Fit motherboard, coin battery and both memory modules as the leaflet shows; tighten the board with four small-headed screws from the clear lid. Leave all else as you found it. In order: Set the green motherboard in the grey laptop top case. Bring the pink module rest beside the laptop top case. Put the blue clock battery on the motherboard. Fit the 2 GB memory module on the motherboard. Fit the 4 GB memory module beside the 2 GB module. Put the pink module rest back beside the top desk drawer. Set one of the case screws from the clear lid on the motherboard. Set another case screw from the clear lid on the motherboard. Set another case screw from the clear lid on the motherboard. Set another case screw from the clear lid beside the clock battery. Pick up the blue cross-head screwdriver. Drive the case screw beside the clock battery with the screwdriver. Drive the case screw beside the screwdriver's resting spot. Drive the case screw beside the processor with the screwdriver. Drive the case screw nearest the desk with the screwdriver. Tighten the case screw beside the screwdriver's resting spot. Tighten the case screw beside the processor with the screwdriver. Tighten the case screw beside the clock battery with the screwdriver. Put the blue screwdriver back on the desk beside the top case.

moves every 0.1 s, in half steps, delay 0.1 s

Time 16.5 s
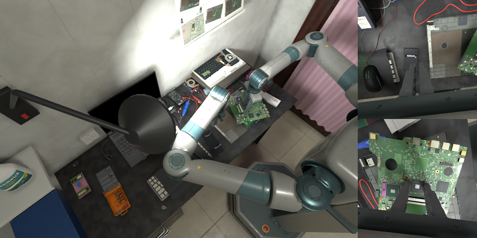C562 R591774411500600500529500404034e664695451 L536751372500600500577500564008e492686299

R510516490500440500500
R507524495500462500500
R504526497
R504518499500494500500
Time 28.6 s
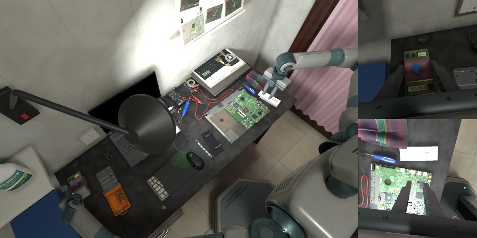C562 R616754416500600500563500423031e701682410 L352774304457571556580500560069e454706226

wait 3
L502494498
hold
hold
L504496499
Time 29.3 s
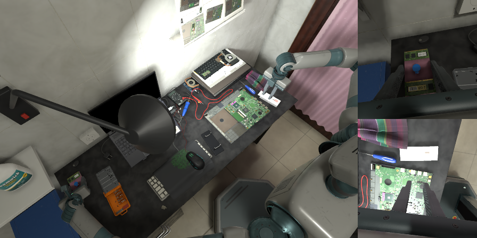C562 R616754416500600500563500423031e701682410 L352774304457571557580500560069e454706226

hold
hold
L510494496
L519490495
L536484488
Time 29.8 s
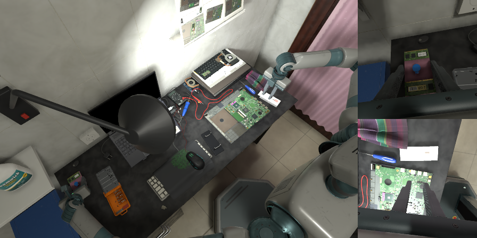C562 R616754416500600500563500423031e701682410 L353774304457571557580500560069e454706225

L554476485
L573472477
L591466472
L606462470
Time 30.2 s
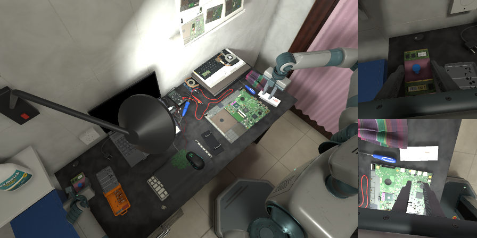C562 R616753416500600500563500423031e701682410 L361771301457570556579501561069e456701213

L618460468502500498500
L625460472
L630462480
L634466489
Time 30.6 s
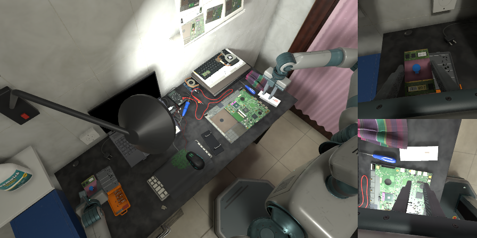C562 R616753416500600500563500423031e701682410 L380764296456570556579500561069e461693194

L638468499
L641472508
L645476518
L645482528
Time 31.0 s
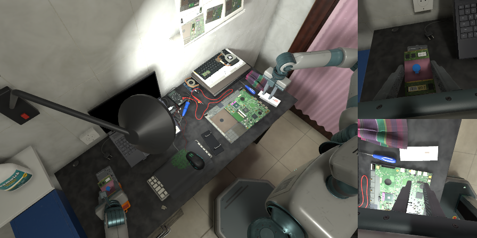C562 R616754416500600500563500423031e701682410 L405759295457570556579500561069e467688182

L644484536
L640486547
L637488556
L633492566e463528567
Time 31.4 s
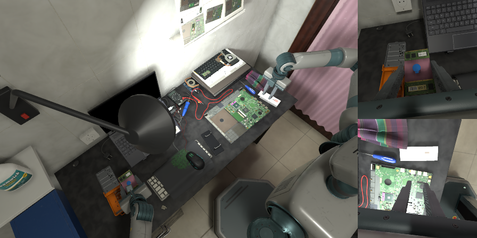C562 R616754416500600500563500423031e701682410 L430756301457570556579500561069e468687181

L628494573e455534591
L624494582
L622496587
L623498590
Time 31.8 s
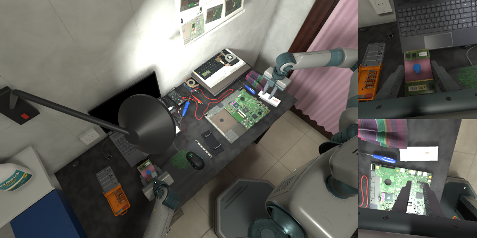C562 R616754416500600500563500423031e701683410 L453755314457570556579499561069e461693195

L621498591
L621498591
L621498589e495556696
L621498589e510548701
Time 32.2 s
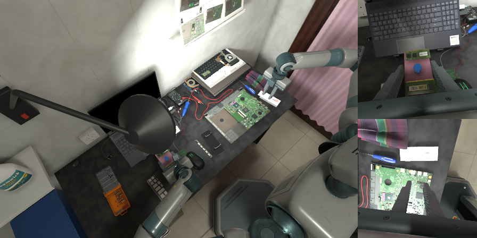C562 R616754416500600500563500423031e701683410 L475755330457571556579499561069e454705224

L621498589
L621498589
L619498589500500500500e559542689
L619502589e571536679
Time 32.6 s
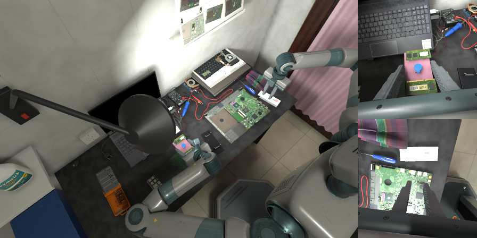C562 R616754416500600500563500423031e701682410 L497755347457571556579499561069e457714260

L615506588e583530662
L612514584e587532641
L608520583e590530623
L601530582e591530606
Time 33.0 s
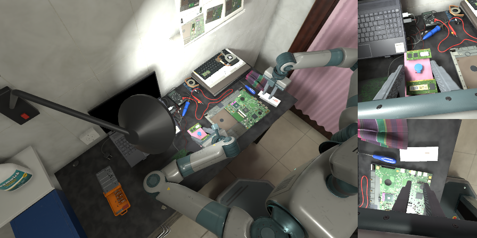C562 R616754416500600500563500423031e701682410 L518757363457571556579500561069e471720290

L597536579e589530590
L590542574e586528577
L585544569
L578544564
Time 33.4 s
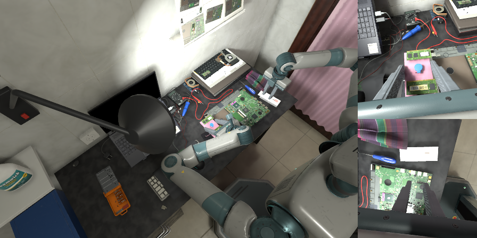C562 R616754416500600500563500423031e701682410 L536763378456571556579500562069e487725308

L571542557
L561540548e561518536
L551536540
L540528530
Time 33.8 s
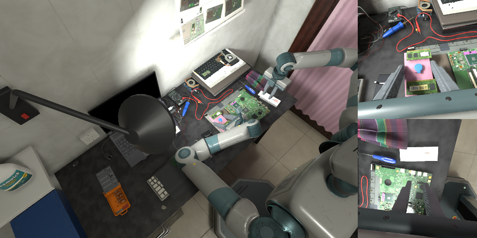C562 R616754416500600500563500423031e701682410 L549771390457571556579500561069e501730317

L530522521
L520514513
L514508508
L507502503
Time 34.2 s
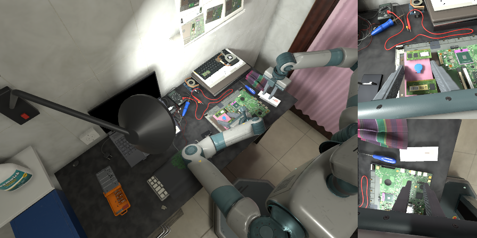C562 R616754416500600500563500423031e701682410 L555776394457571556579500561069e508732320

L502500500
hold
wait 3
L497498496
hold
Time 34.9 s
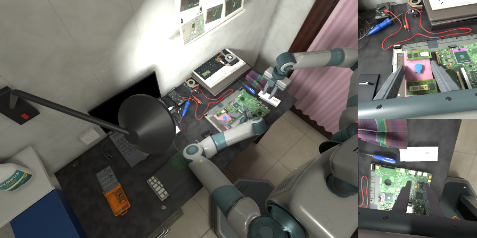C562 R616754416500600500563500423031e701682410 L556777395457571556579500561069e508733320

hold
hold
L500504498
L500510498
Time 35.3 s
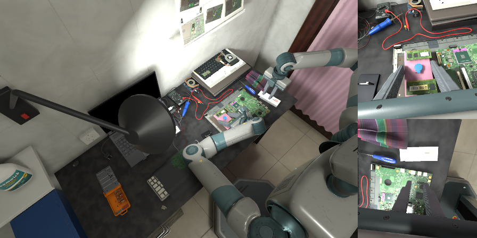C562 R616754416500600500563500423031e701682410 L556777395457571556579500561069e508733320

L500516498
L500516498500500502500
L500512498
L500508498
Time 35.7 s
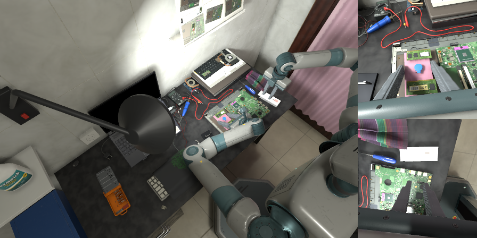C562 R616754416500600500563500423031e701682410 L556780395457570556579500561069e509734320

hold
hold
L499500496500500500511
hold
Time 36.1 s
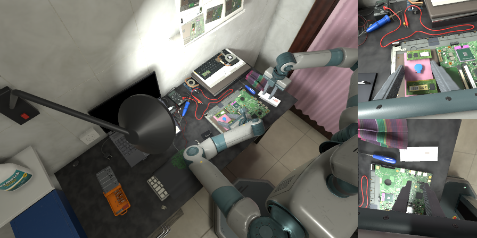C562 R616754416500600500563500423031e701682410 L556781395457570556579500561072e509735319

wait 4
L500490498
L497478496e495484507
L490458490e485474507
L478444479
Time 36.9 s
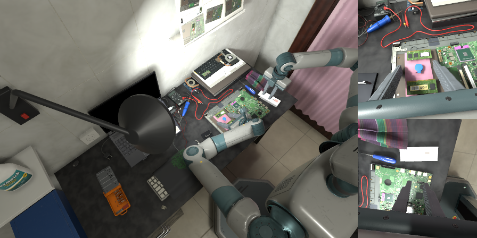C562 R616754416500600500563500423031e701682410 L556779395457570556579500561080e509734320

L457436461
L440436443
R497498496 L425440432498500498500e422472457
R491498495 L420446426493500495500e414464450
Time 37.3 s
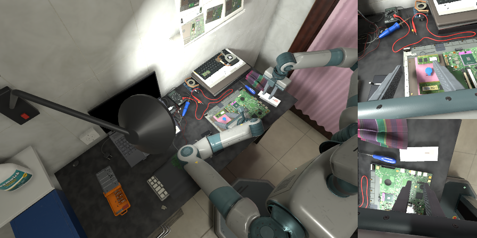C562 R616754416500600500563500423031e701682410 L549769389457570556579500561080e501729317

R474504488 L422456426484498489500e410444450
R454512480 L429470427474498480500e410424450
R426520470 L435480428463496472500e410406450
R404524464 L441488427455496465500e416402445
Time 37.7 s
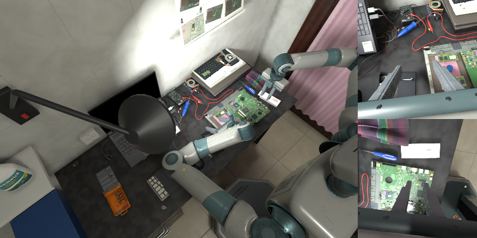C562 R612755414500600500563500423031e697682412 L536761376462577551579500561080e485720308

R389526458e383508540 L445488426451496462500e427422440
R385528455e377508537 L447488426451496462500
R385530455 L451484429453498461500
R387530455 L456484434455498463500
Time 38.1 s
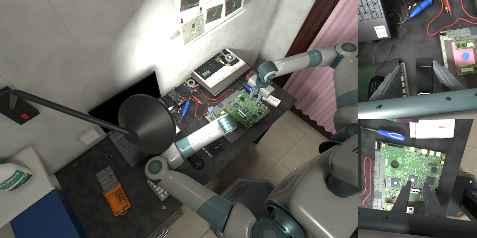C562 R594760408501600500563499423031e677684419 L525760364479594525578500562080e471706297

R387530455 L465486447465498472500e473482460
R387528456 L475490462474498480500e481480475
R389528458 L486494478e490484488
R398526461
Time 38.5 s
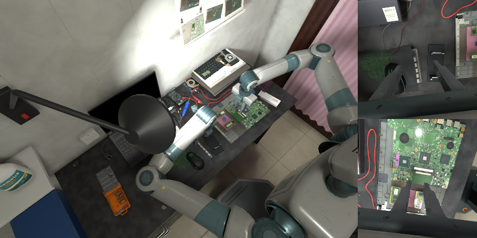C562 R573766400501600499563499423031e654687423 L518757354498600503578500563080e465703289

R419520467 L499498496498500498500
R443514475
R469506487
hold
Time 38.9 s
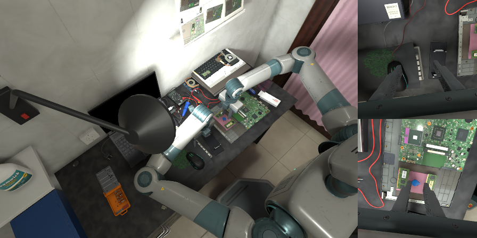C562 R558770394501600499563499423031e637691422 L517757353500600500577500563080e464702288

hold
hold
L502498498
hold
hold
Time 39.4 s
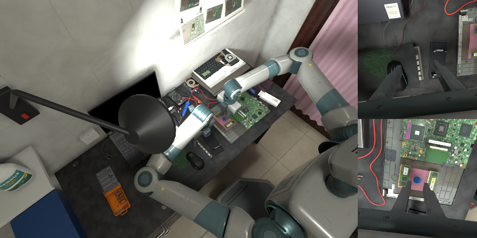C562 R556770394500600500563500423031e635691421 L517757353500600500577500563080e464702288

L504498497
hold
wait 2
R502512500500504500500
R504526501500508500500
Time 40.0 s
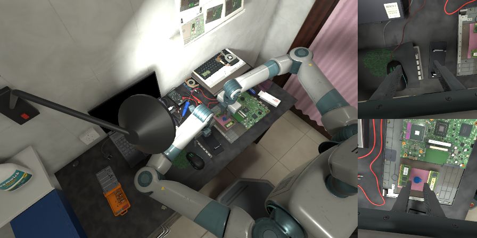C562 R556770394500600500563500423031e636691421 L518757353500600500577500563080e464702288

R507540503502510500500
R509544503502510500500e502524498
R506536501e500516498
R504522499500504502500
